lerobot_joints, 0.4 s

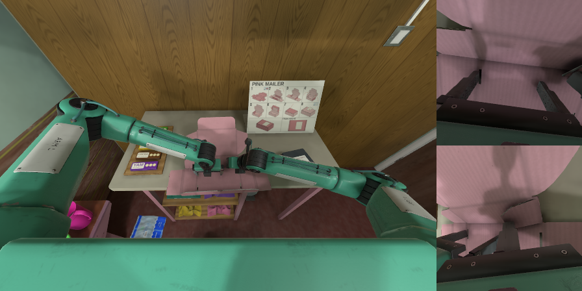R joints 48 40 -77 117 36 -59 73, 521 -54 891, 42 42 -80, 20 -91 -38, 0. L joints 85 21 -118 109 63 -65 98, 491 46 866, 18 0 -98, 0 -100 0, 110. Torso joints 719. Base. Head 0 50. Camera 132 0 1506, 64 0 -77, 0 -100 0
{"right_j1.pos": 48.0, "right_j2.pos": 40.0, "right_j3.pos": -77.4, "right_j4.pos": 117.3, "right_j5.pos": 35.6, "right_j6.pos": -58.5, "right_j7.pos": 72.6, "right_grip.pos": 0, "left_j1.pos": 85.2, "left_j2.pos": 21.1, "left_j3.pos": -117.7, "left_j4.pos": 109.5, "left_j5.pos": 63.0, "left_j6.pos": -65.2, "left_j7.pos": 98.1, "left_grip.pos": 100, "t1.pos": 719.3, "forward.pos": 0.0, "left.pos": 0.0, "turn_left.pos": 0.0, "pan.pos": 0.0, "tilt.pos": 49.9}

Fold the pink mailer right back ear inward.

{"right_j1.pos": 52.3, "right_j2.pos": 49.2, "right_j3.pos": -81.2, "right_j4.pos": 121.5, "right_j5.pos": 43.8, "right_j6.pos": -53.5, "right_j7.pos": 53.7, "right_grip.pos": 0, "left_j1.pos": 84.7, "left_j2.pos": 20.9, "left_j3.pos": -118.0, "left_j4.pos": 109.1, "left_j5.pos": 62.5, "left_j6.pos": -64.8, "left_j7.pos": 98.1, "left_grip.pos": 100, "t1.pos": 718.8, "forward.pos": 0.0, "left.pos": -0.1, "turn_left.pos": 0.0, "pan.pos": 0.1, "tilt.pos": 49.9}
